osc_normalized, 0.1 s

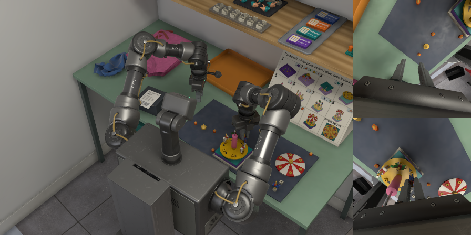R 517 -15 115, 0 0 -100, 83 -56 0, 11. L 571 264 158, 0 0 -100, -92 -39 0, 34. Base. Camera -653 -635 1566, 53 46 -71, 61 -79 -5

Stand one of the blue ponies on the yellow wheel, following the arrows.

[0.000, 0.000, 0.000, 0.000, 0.000, 0.000, 0.87, 0.000, 0.000, 0.000, 0.000, 0.000, 0.000, 0.38, 0.000, 0.000, 0.000]
